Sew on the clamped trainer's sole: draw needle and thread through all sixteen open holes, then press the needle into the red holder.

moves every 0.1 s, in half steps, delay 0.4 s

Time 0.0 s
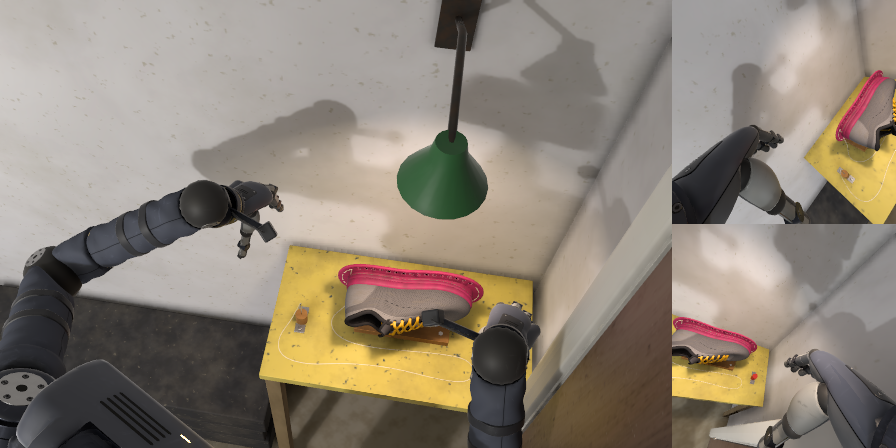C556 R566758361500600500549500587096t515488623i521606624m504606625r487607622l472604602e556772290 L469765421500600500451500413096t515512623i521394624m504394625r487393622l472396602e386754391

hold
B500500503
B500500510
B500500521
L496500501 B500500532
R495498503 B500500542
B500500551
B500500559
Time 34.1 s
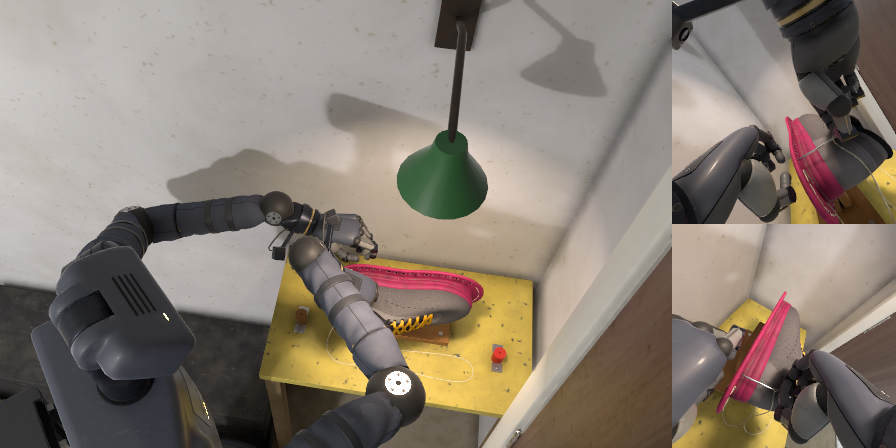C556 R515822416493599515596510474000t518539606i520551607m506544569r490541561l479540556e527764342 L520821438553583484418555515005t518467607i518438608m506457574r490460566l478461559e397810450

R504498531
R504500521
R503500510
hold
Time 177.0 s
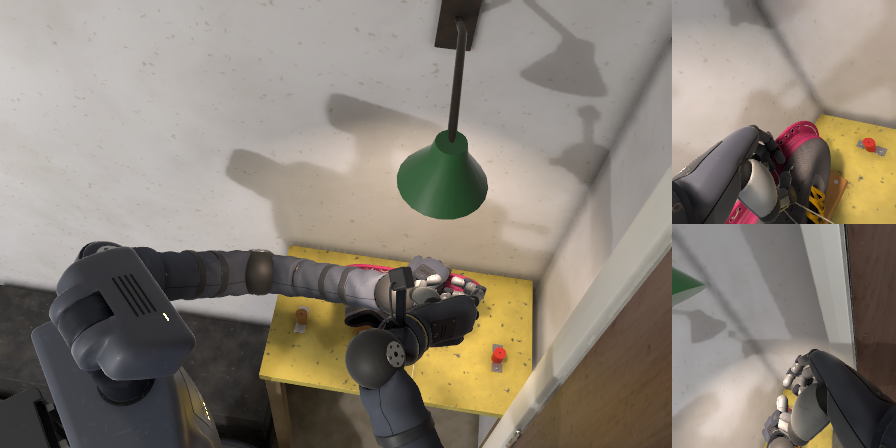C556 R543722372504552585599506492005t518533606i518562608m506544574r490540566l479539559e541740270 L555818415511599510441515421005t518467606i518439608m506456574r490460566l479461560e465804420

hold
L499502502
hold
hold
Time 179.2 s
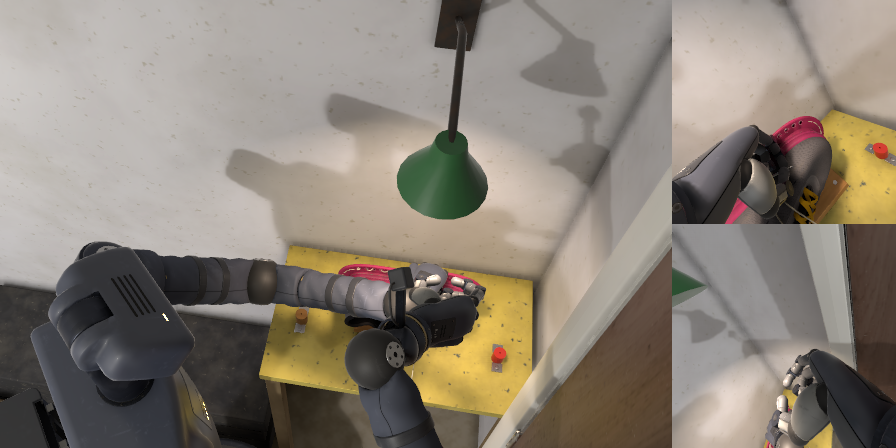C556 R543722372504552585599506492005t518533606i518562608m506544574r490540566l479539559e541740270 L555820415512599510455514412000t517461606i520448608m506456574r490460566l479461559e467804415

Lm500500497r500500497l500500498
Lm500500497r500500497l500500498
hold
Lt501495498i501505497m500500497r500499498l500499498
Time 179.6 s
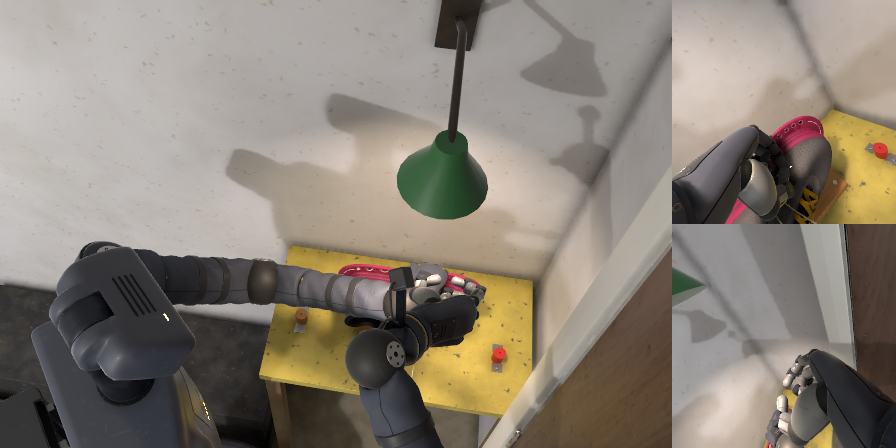C556 R543722372504552585599506492005t518533606i518562608m506544574r490540566l479539559e541740270 L555820415512599510455514412000t517462606i519449608m506456570r490460562l479461556e467804415

L500498500t501493497i501507496m500500497r500499498
L500494500e503490510
L500490500m500499498r500499499l500499499e504486515
L498486499l500499499e505486514
L498474496t500492496i499507495r500499499e508486506
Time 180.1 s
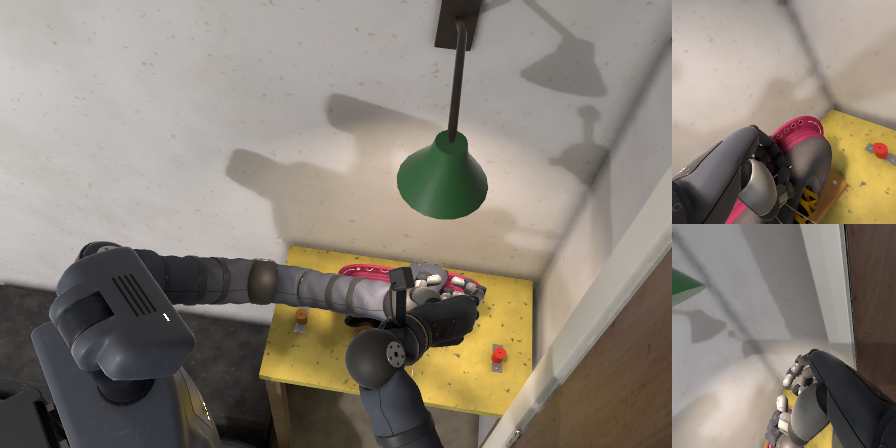C556 R543722372504552585599506492005t518533606i518562608m506544574r490540566l479539559e541740270 L555820415512599510455514412000t518462606i520449608m507456565r490460558l479460552e467804415

L498462493r499499499e510484503
L494450491495500496500
L490448493489498492500
L490458497482494484500
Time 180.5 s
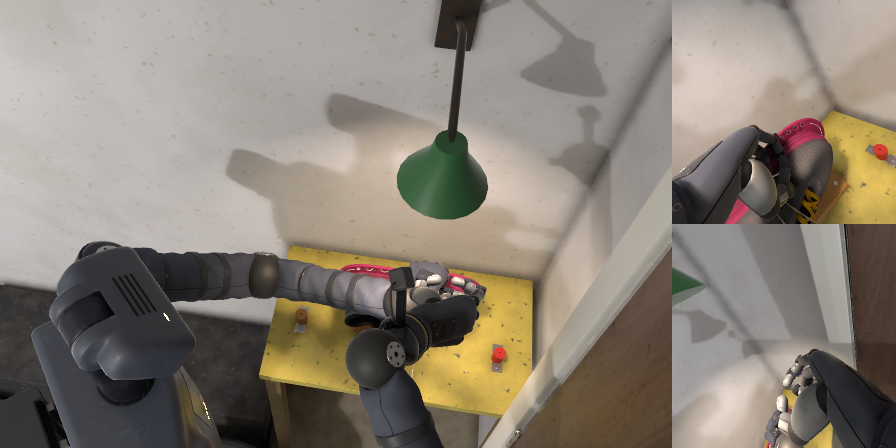C556 R543722372504552585599506492005t518533606i518562608m506544574r490540566l479539559e541740270 L555817414512599510455514412000t518462606i522450608m507455563r490459557l478459551e468801418

L489472502478494479500
L488480503475494476500
R499504502 L486480505472492477500
R501518506494500501500 L486480505472492477500e477518518
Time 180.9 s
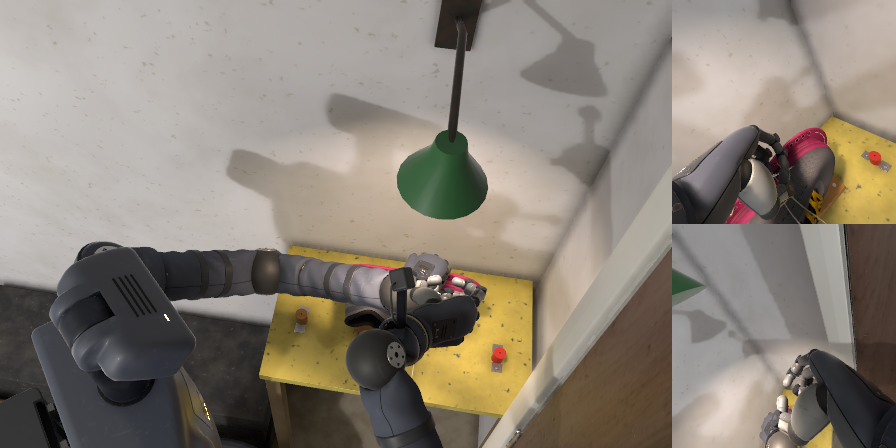C556 R543722372504552585599506492005t518533606i518562608m506544574r490540566l479539559e541740270 L554807413518598503458511410000t518462606i522450608m507455563r490458556l478459551e469800419

R503536512489500502500e501498508 L489482502474492475500e474512528
R504554521483500502500 L488482503474492475500e473510530
R504564525480500503500 L488482503472494477500e471510528
R502570527482500504500 L488482503472494477500e470512527
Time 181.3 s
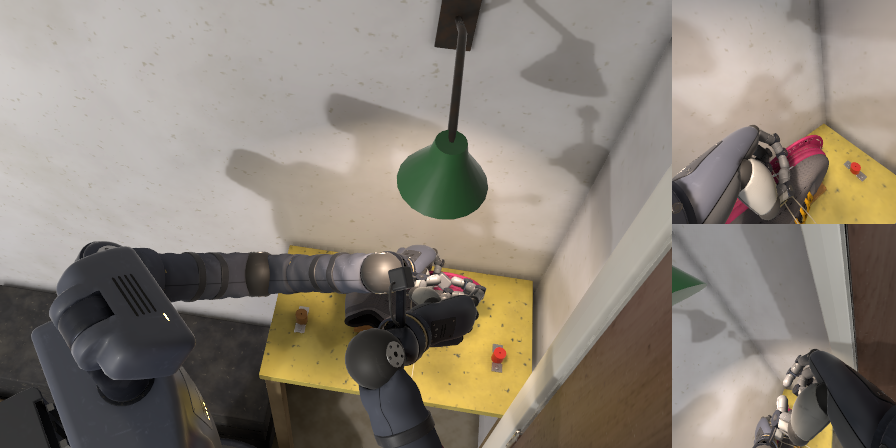C556 R543724372504553584599506492005t518533606i518562608m506544574r490540566l479539559e541740271 L551802413536592486464499407000t518462606i522450608m507455563r490458556l478459551e464805421

R502572527484500505500 L489482502475492476500e469512524
R504572525488498506500 L487482500475492476500e468512526
R502572524492496507500 L487482500472494477500e466514522
R501572526500496510500 L487484500472494477500t501492495r500499499e466522509
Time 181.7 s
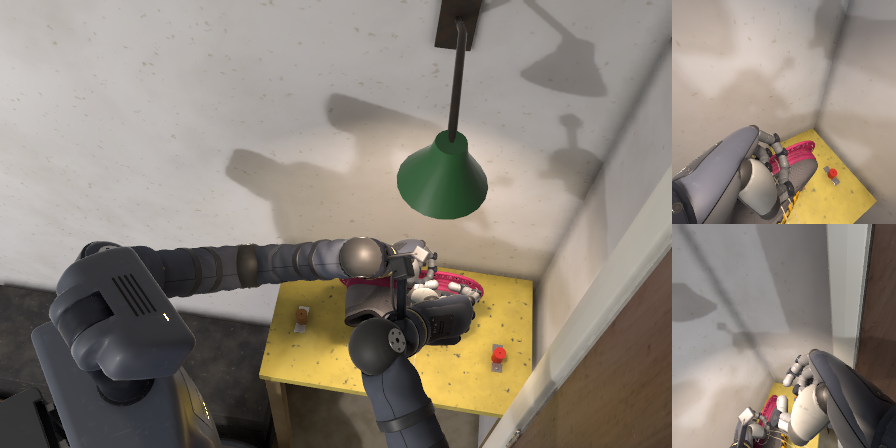C556 R544738377502564577599507491005t518533606i518562608m506544574r490540566l479539559e542742275 L550797413553580470468487406000t518462606i522450608m507455563r490458556l478459551e458807427

R500572527508494513500 L487484500474492475500e468528496
R498574526516492515500 L487484500474492475500
R496574525525492516500 L490482500474494475500
R496572525528490519500 L488484499474494475500
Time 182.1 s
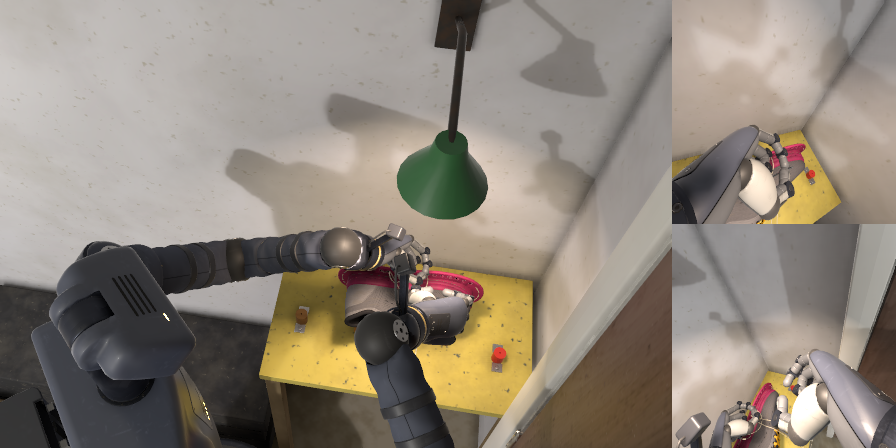C556 R544756384495568574599514493005t518533606i518562608m506544574r490540566l479539559e543748278 L547792412569559459469472409000t518462606i522450608m507455563r490458556l478459551e451811431

R495572526531490518500 L488484499472492477500e468524493
R495572526531490518500 L488484499472492477500e466516505
R494572528531490518500 L489484502475494476500e468520496
R497572528531490518500 L492488501480494480500e475522484
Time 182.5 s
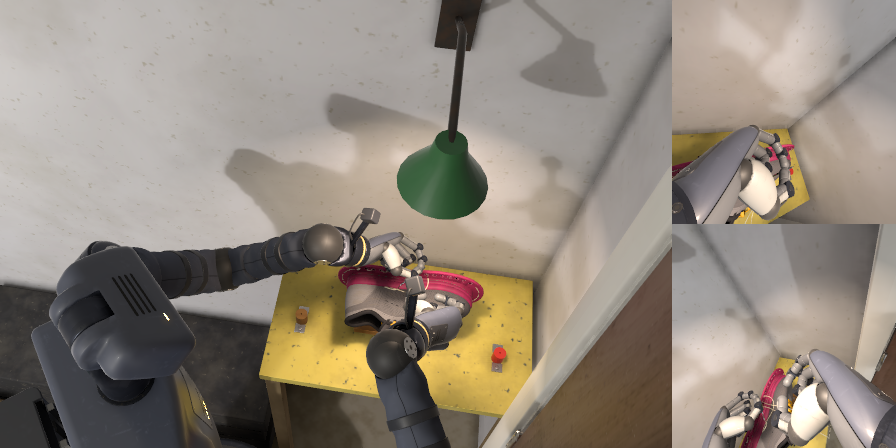C556 R543769389484555582597526502005t518533606i518562608m506544574r490540566l479539559e543763275 L545788412579539453468462413000t518462606i522450608m507455563r490457556l478459551e444818427

R496570525530490520500 L493490500484496485500
R496556519525492516500 L497494498492498491500
R496540515517496510500
R498522509509498504500
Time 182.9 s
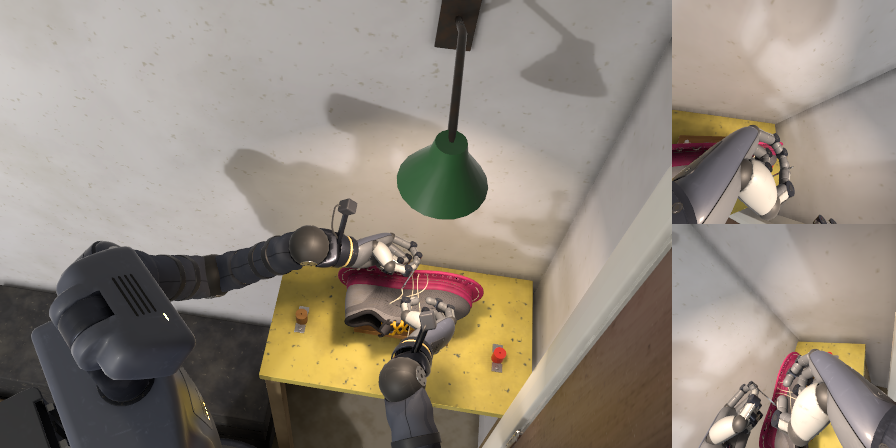C556 R542784396471531591591537517005t518533606i518562608m506544574r490540566l479539559e539778270 L543784412587516453465452420000t518462606i522450608m507455563r490457556l478459551e438822426

hold
hold
hold
R500500500
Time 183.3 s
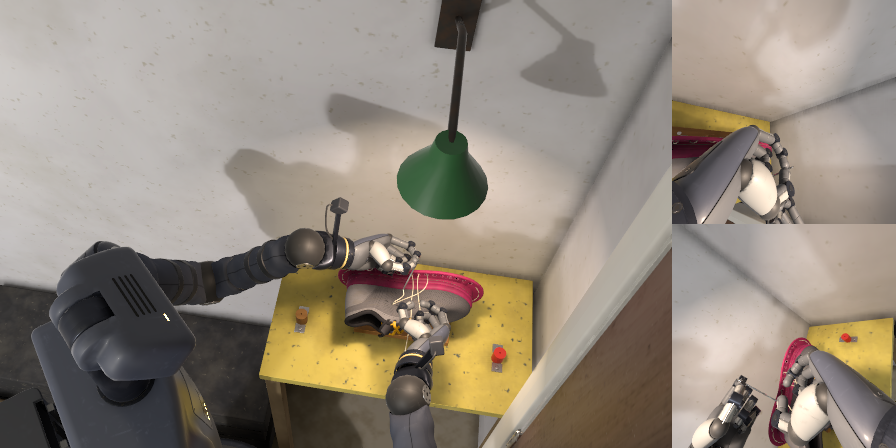C556 R541793399465516592587542526005t518533606i518562608m506544574r490540566l479539559e535788269 L543783412588511453464450421000t518462606i522450608m507455563r490457556l478459551e437823425

hold
hold
hold
hold
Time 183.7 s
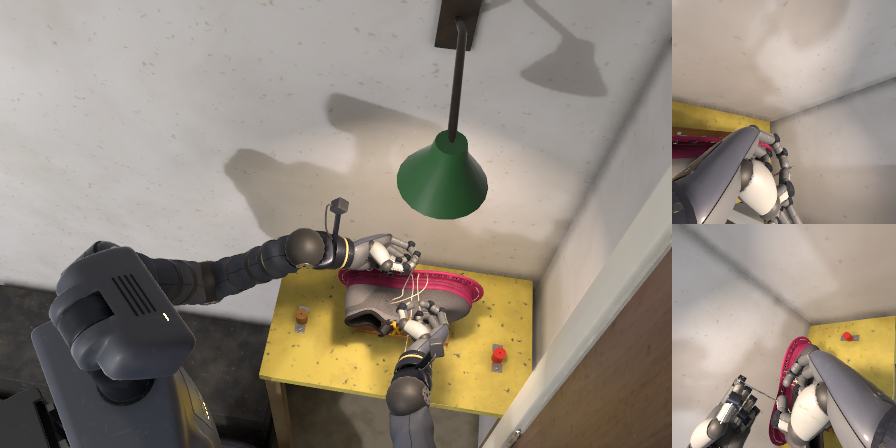C556 R541793399465515592587542526005t518533606i518562608m506544574r490540566l479539559e535788269 L543783412588511453464450421000t518462606i522450608m507455563r490457556l478459551e437823425

R496504512506502499500e498512509
R494508525511502496500 Lt502492495
R493512532512502494500
R492510534512502494500
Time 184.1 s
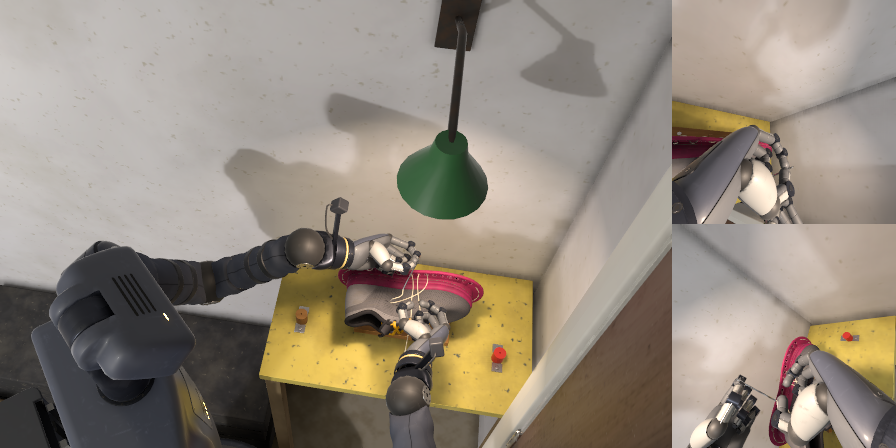C556 R541793399465515592587542526005t518533606i518562608m506544574r490540566l479539559e535788269 L543783412588511453464450421000t518462606i522450608m507455563r490457556l478459551e437823425

R492508531510502497500
R491504526
R494500518
R495500514
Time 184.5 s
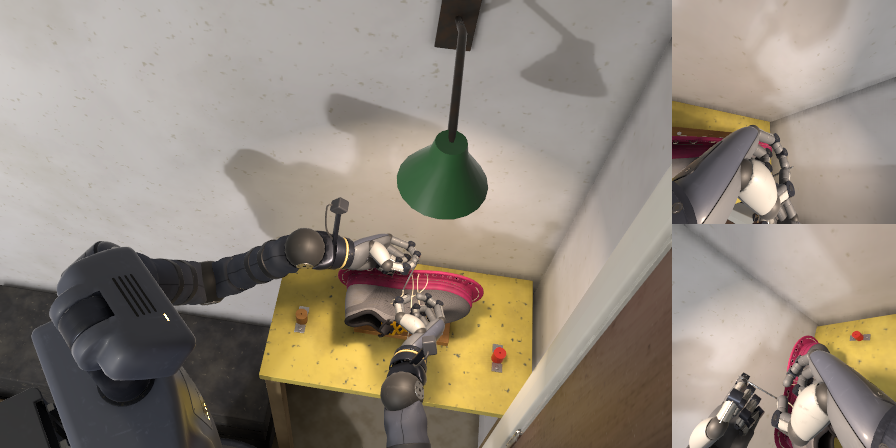C556 R539795406467509594589536528005t518533606i518562608m506544574r490540566l479539559e533795275 L543783412588511453464450421000t518462606i522450608m507455563r490457556l478459551e437823425

R497500508
hold
R500500500
hold
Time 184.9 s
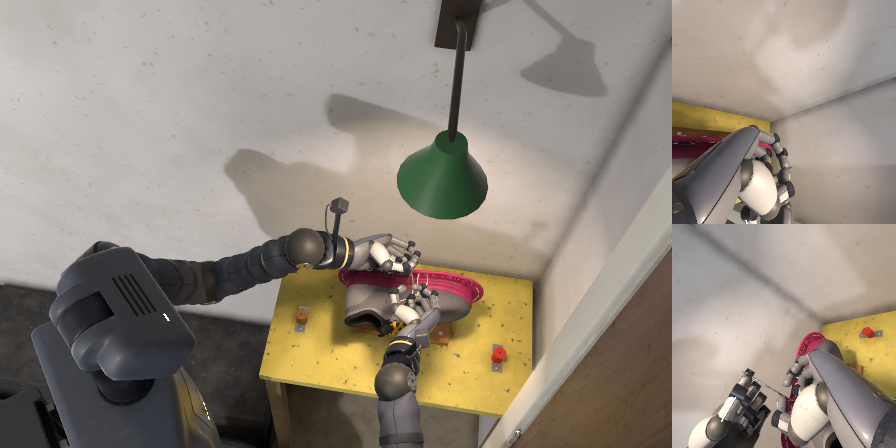C556 R538795410467507594589535529005t518533606i518562608m506544574r490540566l479539559e532799279 L543783412588511453464450421000t518462606i522450608m507455563r490457556l478459551e437823425

hold
Rt500503500i500496500
R497498500t500504500
Ri501496500
Ri501495500
hold
Rt500501500i500495500
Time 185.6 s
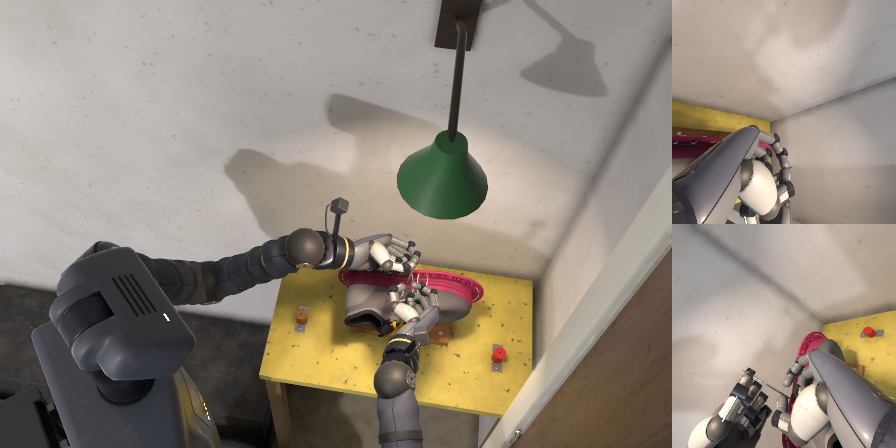C556 R538796410467507594589535528003t518534606i518561608m506544574r490540566l479539559e531799280 L543783412588511453464450421000t518462606i522450608m507455563r490457556l478459551e437823425

Rt500497500i500498499
Rt500500499i500498498m500500499r500500499
Rt500501501i500498500m500499500r501500500
Rt500504501m500500501r500500501
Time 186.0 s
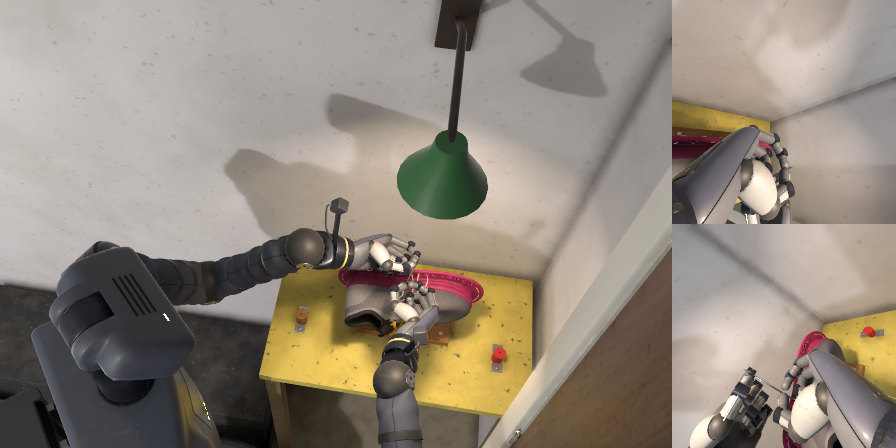C556 R537795410467507594589535529000t518537606i519555608m506544574r490540566l479539559e531799280 L543783412588511453464450421000t518462606i522450608m507455563r490457556l478459551e437823425

Rt500504501m500500501r500500501
Rt500505500
Rt500501499i500498499
Rt500502497i501496497m500500498r500500498l500500499
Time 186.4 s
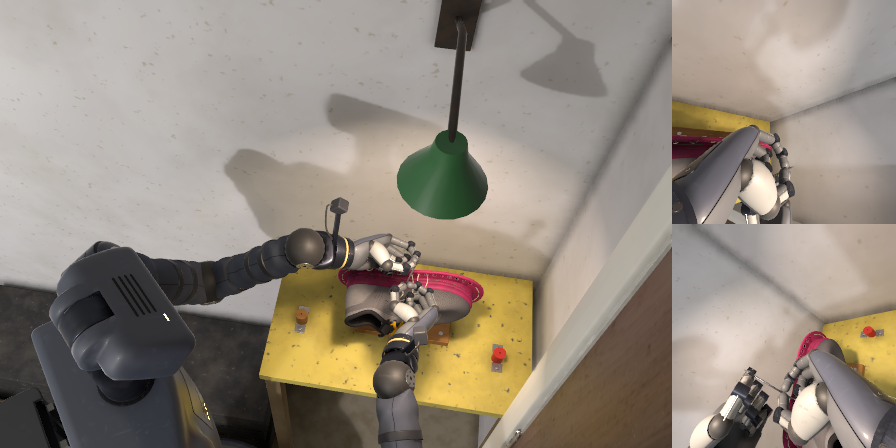C556 R537795410467507594589535529000t518538607i519553608m506543574r490540566l479539559e531799280 L543783412588511453464450421000t518462606i522450608m507455563r490457556l478459551e437823425

Rt500502497i501495497m500500497r500500497l500500497
Rt500503498m500500497r500500497
Rt501504498m500500497r500500497l501500497
Rt501505498i501495498m500500497r500500497
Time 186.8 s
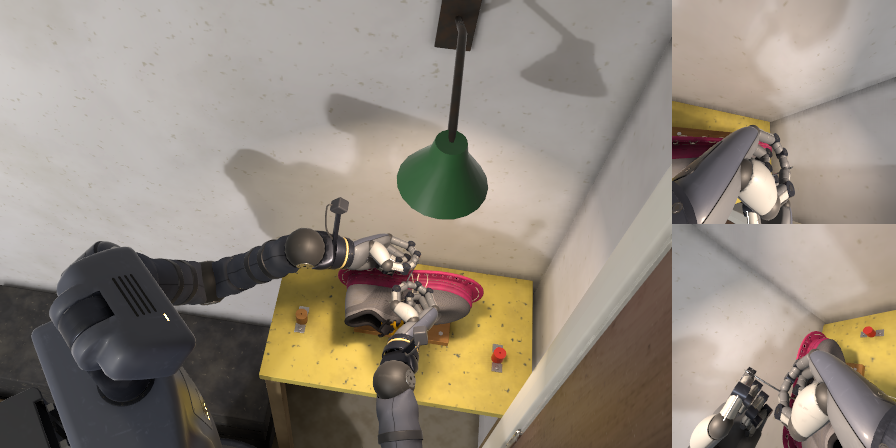C556 R537795410467507594589535529000t518540606i519552608m506543573r490540565l479539559e531799280 L543783412588511453464450421000t518462606i522450608m507455563r490457556l478459551e437823425

Ri501495497m500500497r500500497l501501498
Rm500500497r500500497l500501498
hold
Rm500500497r500501497l500500498
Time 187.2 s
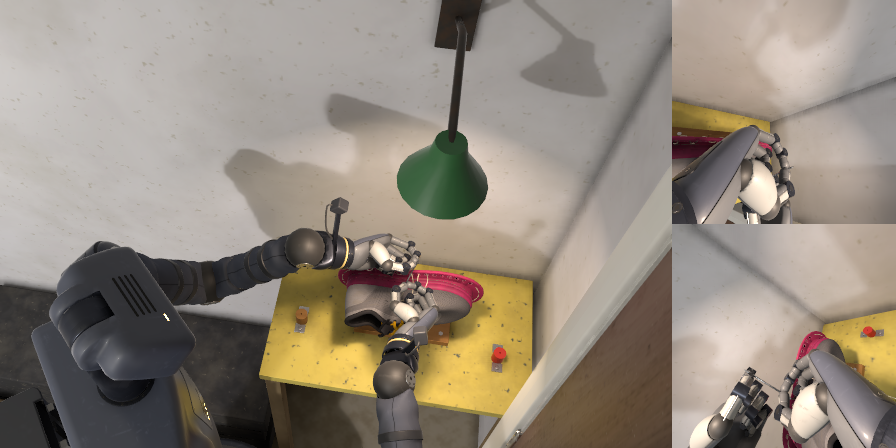C556 R538795410467507594589535528000t518539606i519552608m506543570r490540562l479539556e531799280 L543783412588511453464450421000t518462606i522450608m507455563r490457556l478459551e437823425

Rt500506497i501494496m500500497l500501498 Lt502493496
Rt501509495i502492494 Lt501497498i499503498
Rt501510495i502491494m500501498r500501499 Lt500501500i500499500
Rr499502499 Lt500502500i500498500
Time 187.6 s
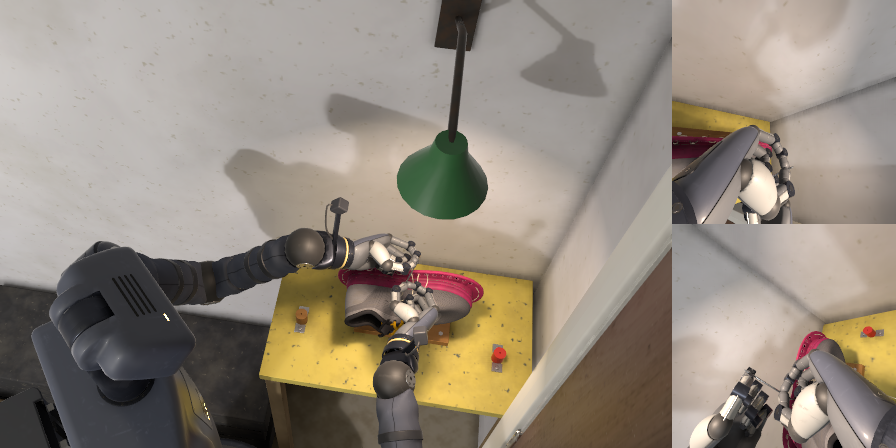C556 R538795410467507594589535529000t518539606i519552608m506543567r490540559l479540553e531799280 L543783412588511453464450421000t518462606i522450608m507455563r490457556l478459551e437823425

R500500500t501511494i502490493 Lt500504500i501497501
Ri502489493 Lt500505500i501496500
Lt500506500i500491500m500501504r500500503l500501502
Lt500502500i498492499m500502507r500501504l501502505
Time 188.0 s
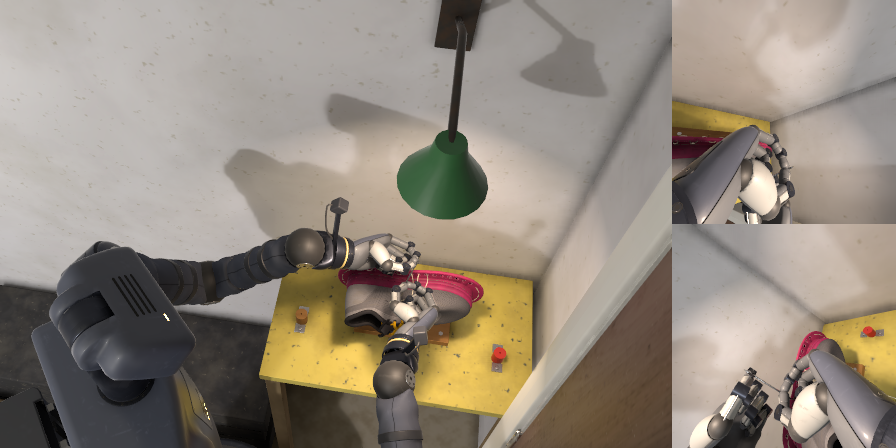C556 R537795410467507594589535529000t518540606i519552608m507544564r490542557l478541552e531799280 L543783412588511453464450421000t518462606i521449608m507455563r490457556l478459551e437823425

Li497494500m500502507r500502507l500501504
Lt499499500m500500506
Li498500500m500499504r500499503l500500502
Lm500499503r500500502
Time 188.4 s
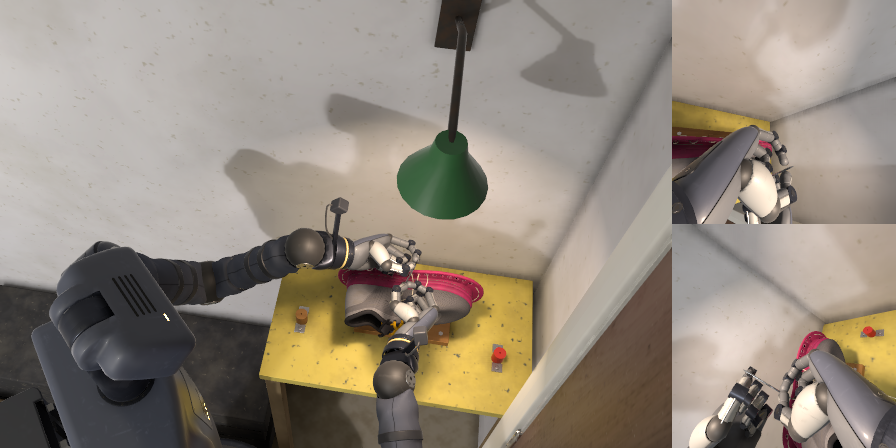C556 R538795410467507594589535529000t518540606i520551608m506544563r490542557l478541552e531799280 L543783412588511453464450421005t518468606i521440608m507456567r490458558l478460553e437823425

Lr500500502
Ll501500502
L499500502r500500502
L487498508r500501501
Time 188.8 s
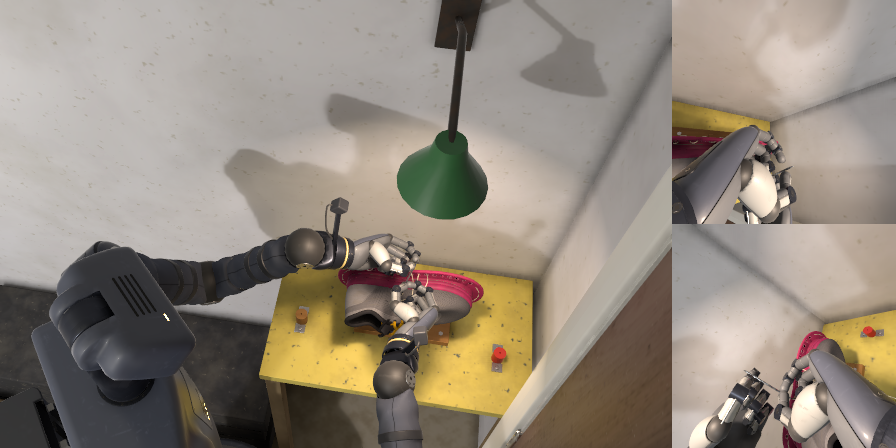C556 R538795410467507594589535529000t518540606i520551608m506544563r490542557l478541552e531799280 L543783412588511453464450421005t517467606i518439608m507456573r490459564l478460557e437823425

L471496516l500501501
L463496522503502500500
L465496526508504499500
R500486493498502499500 L480498523518508499500
R500470483498504496500 L500502517524512498500
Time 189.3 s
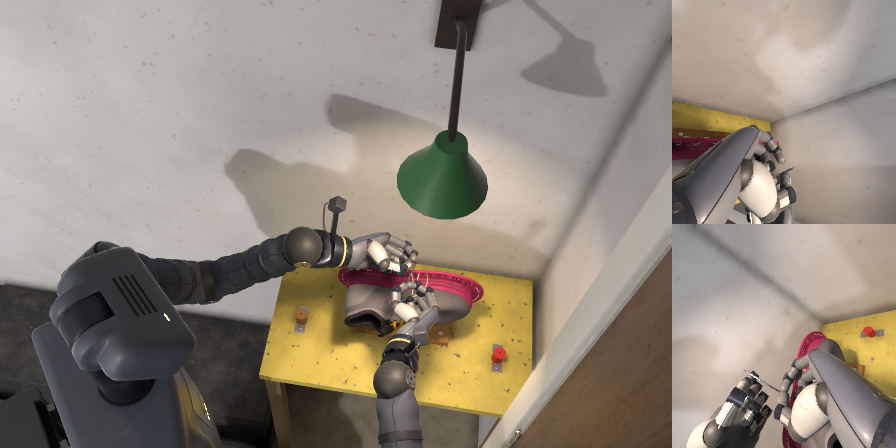C556 R538795410467507594589535529000t518540606i520551608m506544563r490542557l478541552e531799280 L540783413587511453464450421005t517467606i518439608m507456574r490460566l479461559e434824426

R502446471496506495500e516466482 L511504516528516499500
R503426460495506494500e522450474 L512502517532518497500
R502412454493508490500e523442472 L511502518534518498500
R502406451493508490500e521440476 L510504517534516498500
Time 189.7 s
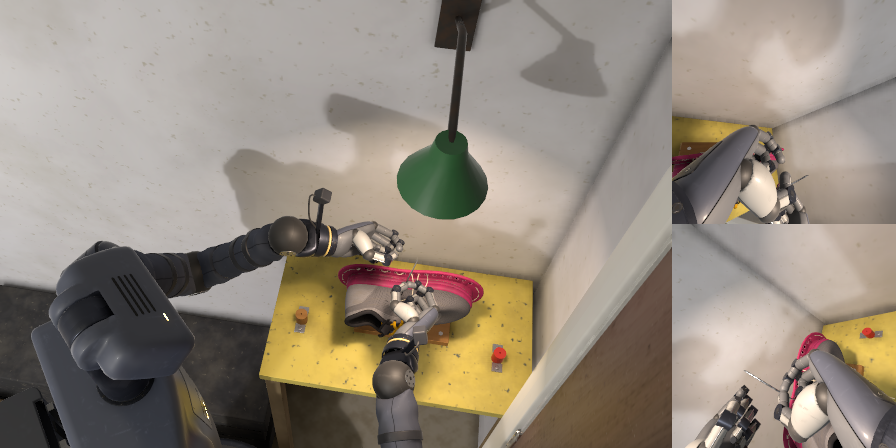C556 R538792409469508595590534527000t518540606i520551608m506544563r490542557l478541552e532798279 L536783418585516450459460418005t517467606i518439608m507456574r490460566l478461559e428822432

R500404450493508490500e519436474 L512502517532516497500
R501404448493510490500e517434478 L512502517532516497500
R503402450493510490500e515432476 L512502517532518497500
R503402450493508490500e511432478 L511504516532518497500
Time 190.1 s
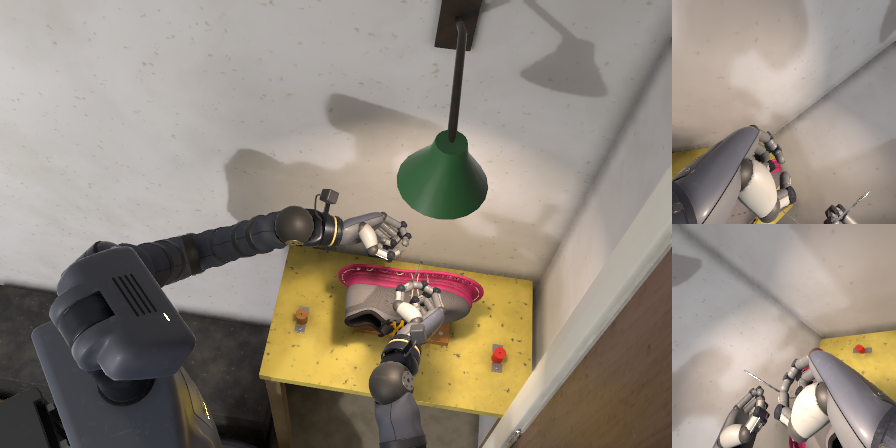C556 R538775399475515596593530520000t518540606i520551608m506544563r490542557l478541552e537786273 L538784422578529445448482417005t517467606i518439608m507456574r490460566l478461559e426817441

R500404450493508490500e507434480 L511502516532516497500
R500404450493510490500e505432484 L511502516532516497500
R501402448493510490500 L512502514534516498500
R501404448493508490500 L513504512534516498500
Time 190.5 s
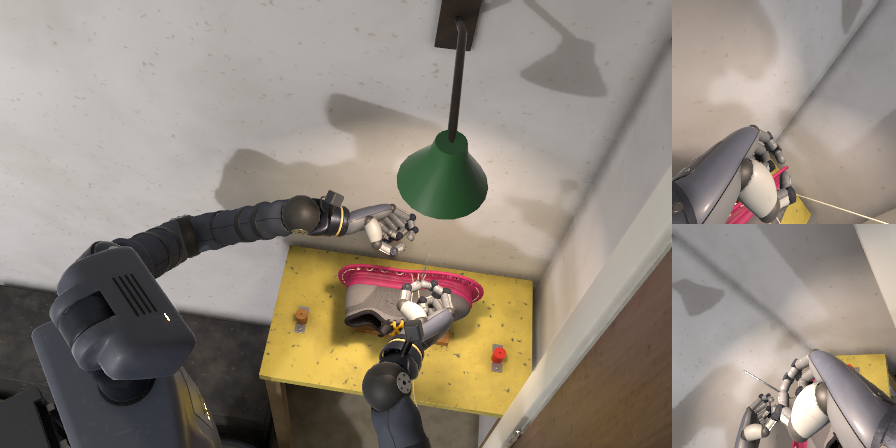C556 R539754388483522596597523512000t518540607i520551608m506544563r490542557l478541552e540771268 L541785425571541443437503423005t517467606i518439608m507456574r490460566l478461559e424810448

R503404450493508490500t502511493i502489492m500501499r500501499l500500499 L514506511532518497500
R503404450493510490500 L516510509532518497500
R501404448494510491500 L515510506532516497500
R500402450494508491500e493444490 L515512506532516497500
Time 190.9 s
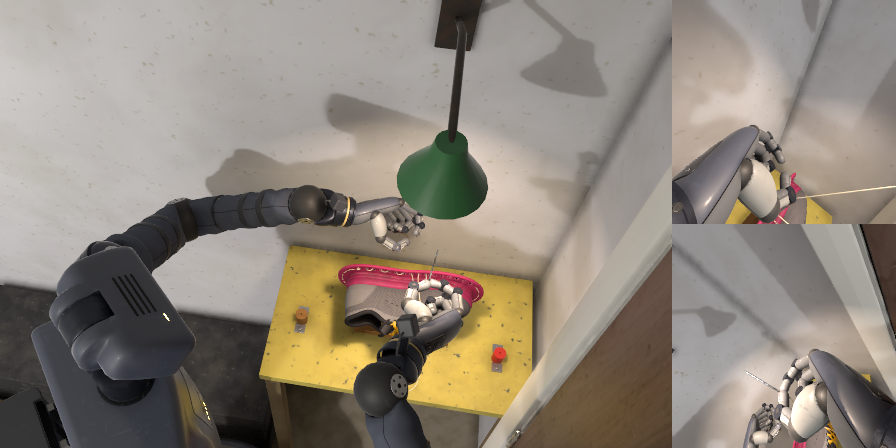C556 R540733377492528596599516504000t518540607i520551608m506544563r490542557l478541552e540758265 L543787429565554447428523434005t517467606i518439608m507456574r490460566l478461559e424804454

R499404449499506492500e488446489 L515512506534516498500
R497406448506506492500 L516512505534518498500
R495410446513506492500 L518512503532518497500
R495408446518504493500 L516512505532516497500
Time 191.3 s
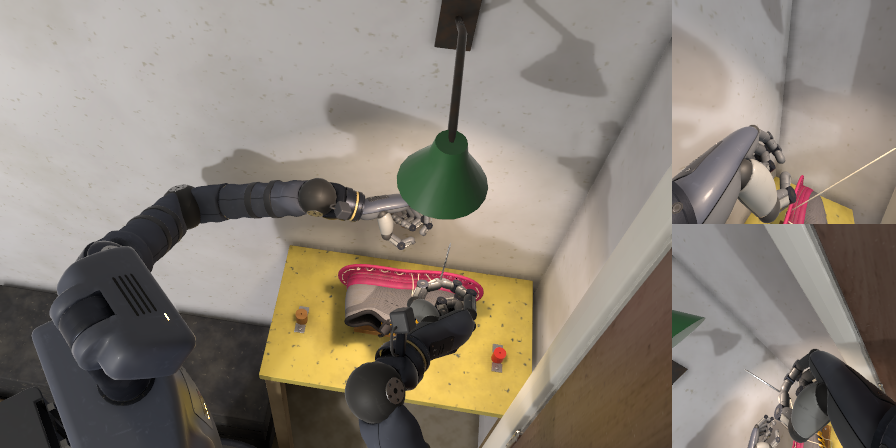C556 R541713366501533595600509496000t518540607i519552608m507545563r490543556l478541551e539745263 L547790431560565453421538452005t517467606i518439608m507456574r490460566l478461559e425798457

R494410445521502496500 L516512505532516497500
R491412446524500495500 L515512506534516498500
R490412447526500495500e487486480 L515512504534518498500
R490412447528500496500 L515512504531518498500
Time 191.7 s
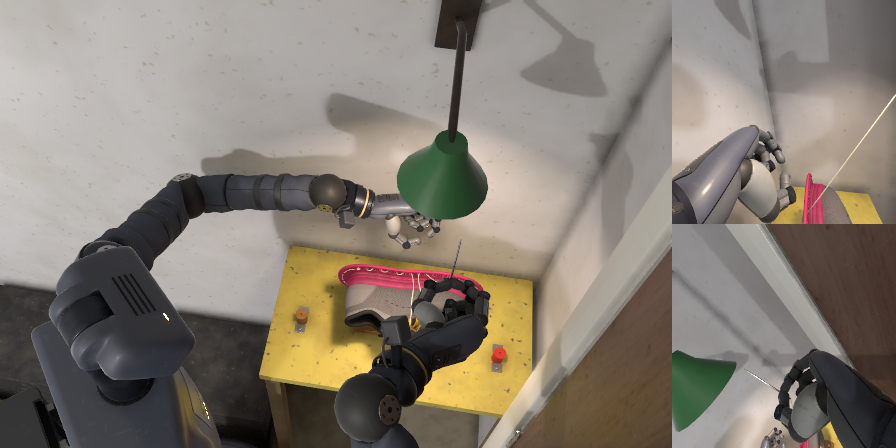C556 R540692355506525597600504493000t518540607i519552608m507545563r490543556l478541551e537738260 L550793432556574463417549474005t517467606i518439608m507456574r490460566l478461559e428792460

R491410446528500496500 L515518504530516497500
R493410447526500495500 L516526502528514496500
R491412448526500495500 L515544496521510498500e514498495
R490412450526500495500 L513562492513506500500
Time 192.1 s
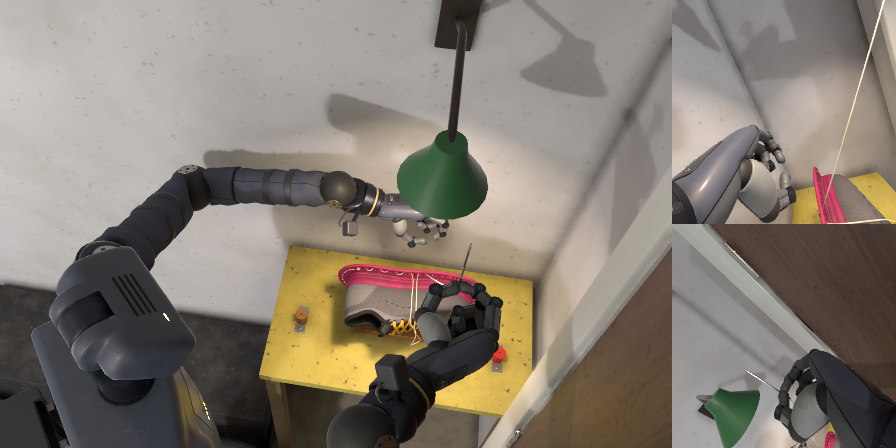C556 R538672343507506600600502493000t518540607i519552608m507545563r490543556l478541551e534734257 L554796434553581476416554498005t517467606i518439608m507456574r490460566l478461559e431787461

R490412450526500495500 L510566490
R490410447526500495500 L507560490503502500500
R489408444528500496500e489468504 L506546492
R484402435529500494500 L503532492
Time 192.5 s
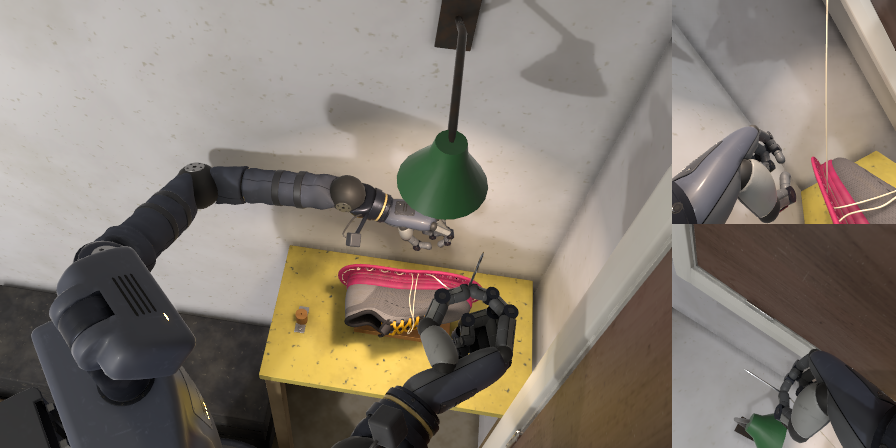C556 R536652332506486599600500494000t518540607i519552608m507545563r490543556l478541551e533730257 L557805434553584485417555513005t517467606i518439608m507456574r490460566l478461559e434787460

R478396423530502493500t505511493 L498514489
R478400423530502493500 L496500489
R482410434526500495500t503511494
R492424457522500497500
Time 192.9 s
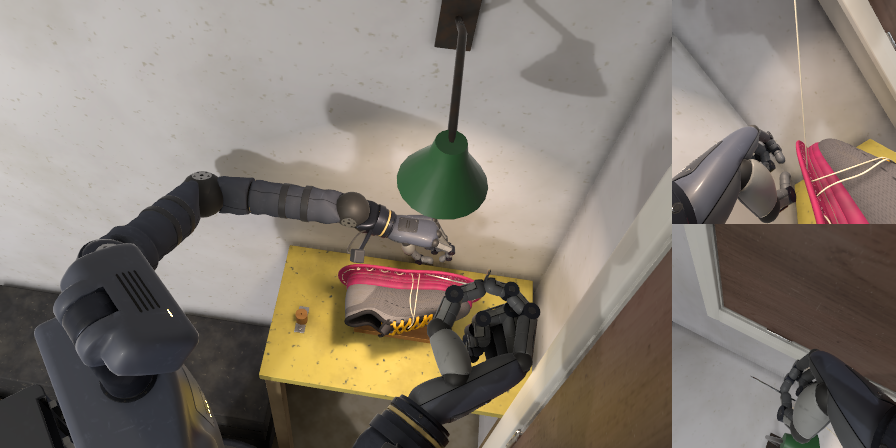C556 R536633323505468595600498494000t515540606i519552609m507545563r490543556l478541551e531724259 L559817433552584485417554514005t517467606i518439608m507456574r490460566l478461559e435791458

R500442477517500498500 L501504506
R500460487512500497500
R498478489t504511494
hold
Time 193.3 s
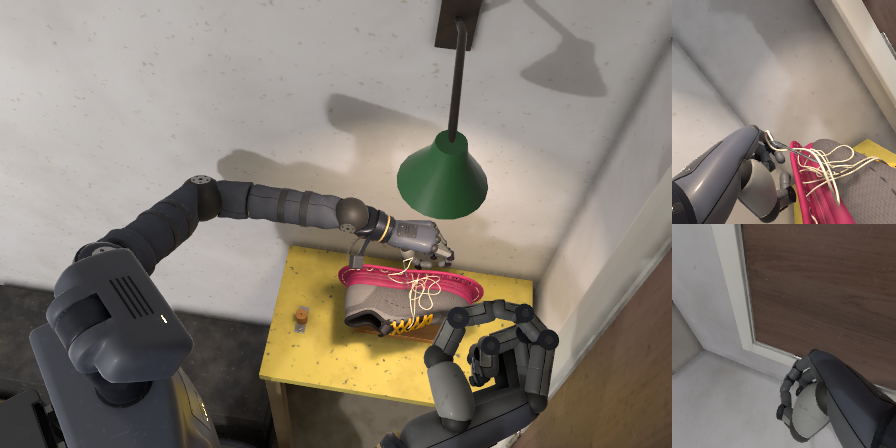C556 R532613308504450586600496493000t515541605i519550608m507545562r490543556l478541551e528715262 L559816431553584485418555515005t517467606i518439608m507456574r490460566l478461559e435791457

Rt503508496i502492495m500500498r500501498l500501499
R500500500502500501500t502502499i501498498m500501497l500501498
Rt502501500i501499499m500500501r500499500l501500500
Rt502500499i501500499m500499504r500499503l501499503
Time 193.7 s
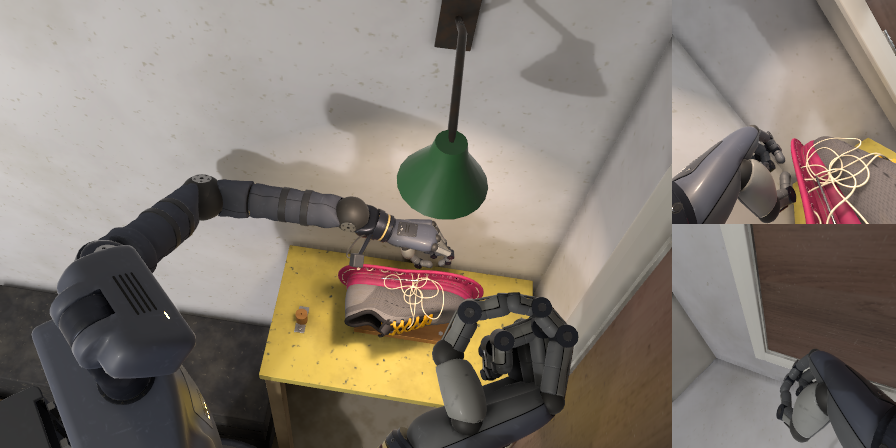C556 R532607306503445584600495493000t516541605i519550608m507545562r490543556l478541551e527712264 L559817432553584485417555515005t517467606i518439608m507456574r490460566l478461559e435791457

Rm500498505r500498504
Rm500499504r500499504l501499503
R498500496m500499503l501499502
Rt501501500m500500502 L501498498
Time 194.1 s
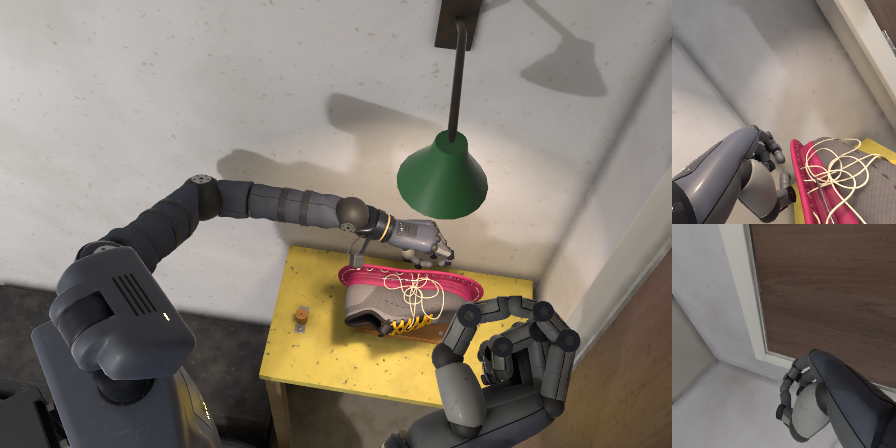C556 R532607306504445583600495493000t516541606i520551608m507545563r490543556l478542551e527712264 L559817432553584485417554515005t517467606i518439608m507456574r490460566l478461559e435791457

R498500499r500500501l500500501
Rm500500501l500500501e496502492
hold
hold
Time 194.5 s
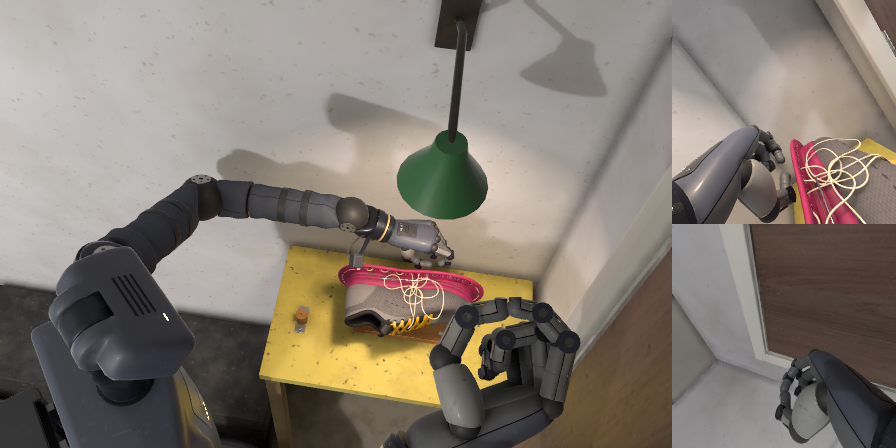C556 R532607306504445583600495493000t517540605i520552607m507544567r490542560l479540554e527712264 L559817432553584485417554515005t517467606i518439608m507456574r490460566l478461559e435791457

R502514507494504498500
R506528515488506493500t501497500i500503500m500500502r500500502l500500502 L499500502
R510544523482510491500t500492501i499510501m500500505l500499504
R512558527477512488500t501490502i499512500m500500506r500500502
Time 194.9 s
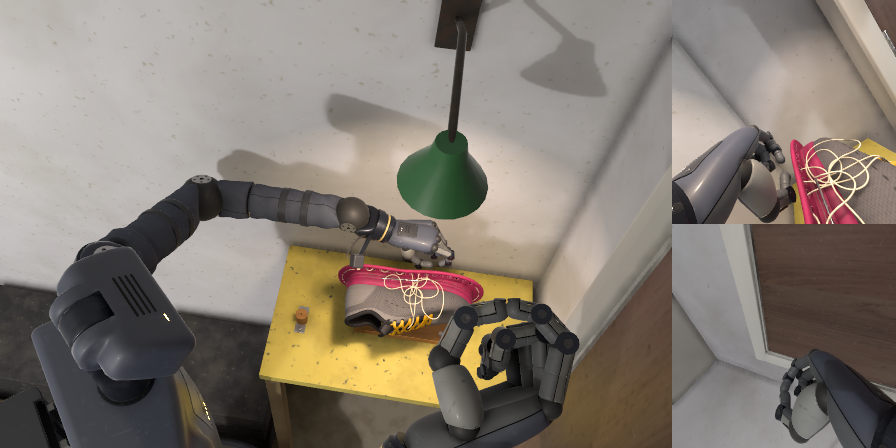C556 R532607305504445583600495493000t517540605i520552607m507544568r490542560l478540555e527712263 L559817432553584485417554515005t517467606i518439608m507456574r490460566l478461559e435792457

R513568532471514486500t500493501i498509500r500500502l501499503
R512570534469514484500r500500502
R512572537469514484500i499501500r500500502
R512572537469516484500r500499501e502534471
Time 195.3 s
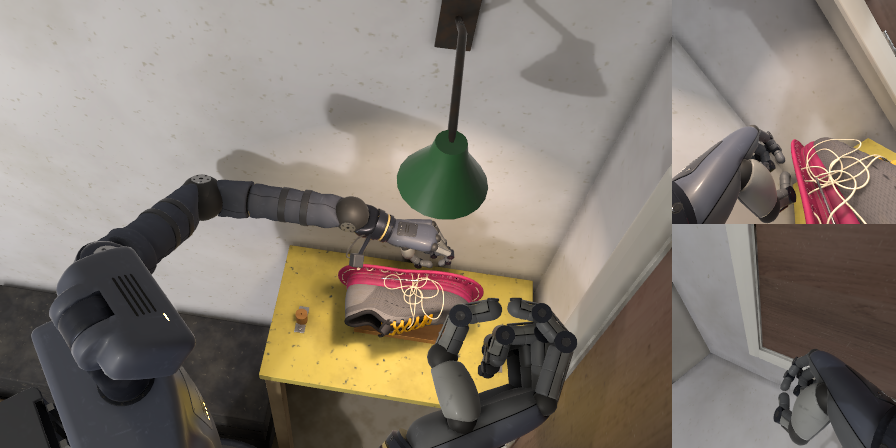C556 R534617310506456589598487487004t517533606i520560608m507544573r490542562l478539558e529718260 L559817432553584485417554515005t517467606i518439608m507456574r490460566l478461559e435792457

R512572537469516484500t500501500i499499500r500499501
R512570537468514483500r500499501
R514570538468514483500i500499500
R513568540470514483500
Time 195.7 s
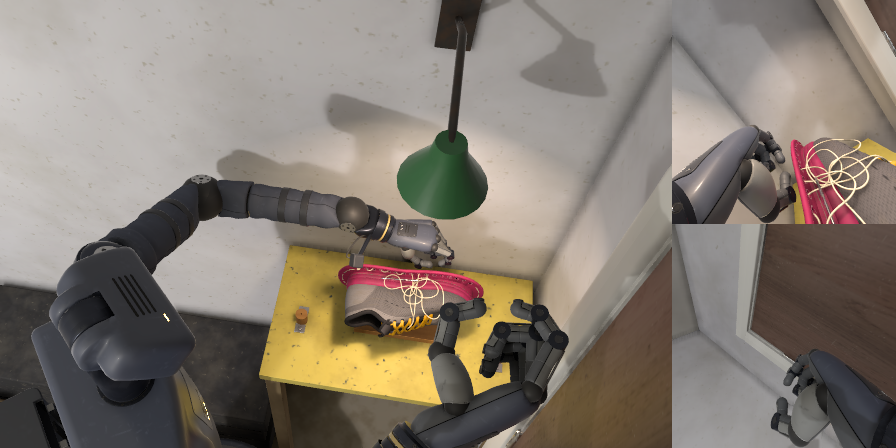C556 R537633318513476596594472480009t517530606i518564608m507544574r490541565l479539560e531726255 L559817432553584485417554515005t517467606i518439608m507456574r490460566l478461559e435791457

R510568540472514481500 L500500500
R511566538472516481500
R511564538470516480500
R510564540470514480500e498518486
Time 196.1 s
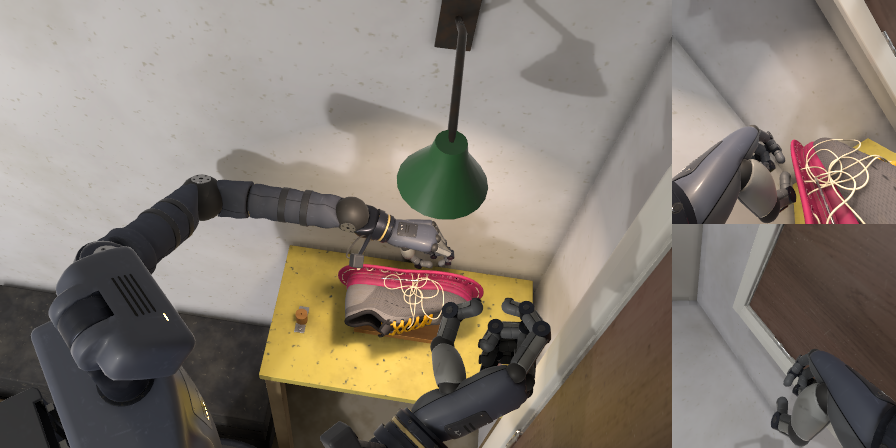C556 R540649327522496597587455478007t517531606i518563608m507544574r490540566l479539560e531733251 L559817432553584485417554515005t517467606i518439608m507456574r490460566l478461559e435791457

R510564540473512480500e497516488
R510564540474512478500
R510564540472514477500
R512562541471514478500
